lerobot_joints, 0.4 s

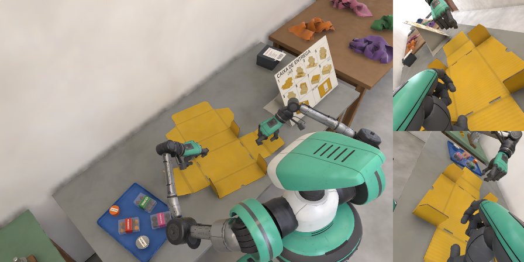R joints 46 52 -36 109 95 -77 -47, 447 -141 108, 1 10 -100, 6 99 10, 25, tips 16 20 106, 16 76 107, 6 44 74, -10 40 66, -21 39 59. L joints 49 38 -25 87 88 -91 -60, 521 181 106, 1 -11 -99, -4 99 -11, 29, tips 16 -16 107, 16 -78 107, 6 -43 74, -10 -40 66, -22 -39 60. Torso joints 232. Base. Camera -263 486 1378, 58 -23 -78, -46 -89 -7
{"right_j1.pos": 45.8, "right_j2.pos": 51.7, "right_j3.pos": -35.6, "right_j4.pos": 108.6, "right_j5.pos": 95.0, "right_j6.pos": -77.2, "right_j7.pos": -47.0, "right_grip.pos": 26, "right_thumb_x.pos": 16.1, "right_thumb_y.pos": 19.5, "right_thumb_z.pos": 106.1, "right_index_x.pos": 16.2, "right_index_y.pos": 75.7, "right_index_z.pos": 107.2, "right_middle_x.pos": 6.2, "right_middle_y.pos": 43.5, "right_middle_z.pos": 73.9, "right_ring_x.pos": -9.8, "right_ring_y.pos": 39.8, "right_ring_z.pos": 66.0, "right_little_x.pos": -21.2, "right_little_y.pos": 39.3, "right_little_z.pos": 59.4, "left_j1.pos": 48.9, "left_j2.pos": 37.8, "left_j3.pos": -25.3, "left_j4.pos": 87.3, "left_j5.pos": 87.9, "left_j6.pos": -91.2, "left_j7.pos": -60.1, "left_grip.pos": 30, "left_thumb_x.pos": 16.2, "left_thumb_y.pos": -16.3, "left_thumb_z.pos": 106.8, "left_index_x.pos": 15.9, "left_index_y.pos": -77.8, "left_index_z.pos": 107.4, "left_middle_x.pos": 6.0, "left_middle_y.pos": -43.1, "left_middle_z.pos": 74.4, "left_ring_x.pos": -9.8, "left_ring_y.pos": -40.1, "left_ring_z.pos": 66.1, "left_little_x.pos": -21.7, "left_little_y.pos": -39.3, "left_little_z.pos": 59.6, "t1.pos": 232.3, "forward.pos": 0.0, "left.pos": 0.0, "turn_left.pos": 0.0}

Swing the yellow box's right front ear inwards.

{"right_j1.pos": 46.9, "right_j2.pos": 48.9, "right_j3.pos": -45.2, "right_j4.pos": 121.6, "right_j5.pos": 79.9, "right_j6.pos": -79.6, "right_j7.pos": -30.2, "right_grip.pos": 18, "right_thumb_x.pos": 17.1, "right_thumb_y.pos": 26.4, "right_thumb_z.pos": 105.1, "right_index_x.pos": 17.5, "right_index_y.pos": 67.2, "right_index_z.pos": 105.3, "right_middle_x.pos": 6.2, "right_middle_y.pos": 43.5, "right_middle_z.pos": 72.1, "right_ring_x.pos": -9.8, "right_ring_y.pos": 40.0, "right_ring_z.pos": 64.7, "right_little_x.pos": -21.2, "right_little_y.pos": 39.3, "right_little_z.pos": 58.1, "left_j1.pos": 54.3, "left_j2.pos": 26.1, "left_j3.pos": -37.3, "left_j4.pos": 84.5, "left_j5.pos": 75.1, "left_j6.pos": -87.3, "left_j7.pos": -51.8, "left_grip.pos": 30, "left_thumb_x.pos": 16.0, "left_thumb_y.pos": -15.8, "left_thumb_z.pos": 106.4, "left_index_x.pos": 16.4, "left_index_y.pos": -78.4, "left_index_z.pos": 108.0, "left_middle_x.pos": 6.8, "left_middle_y.pos": -43.3, "left_middle_z.pos": 73.9, "left_ring_x.pos": -9.8, "left_ring_y.pos": -40.2, "left_ring_z.pos": 66.1, "left_little_x.pos": -21.5, "left_little_y.pos": -39.3, "left_little_z.pos": 59.5, "t1.pos": 232.2, "forward.pos": 0.1, "left.pos": 0.0, "turn_left.pos": 0.0}
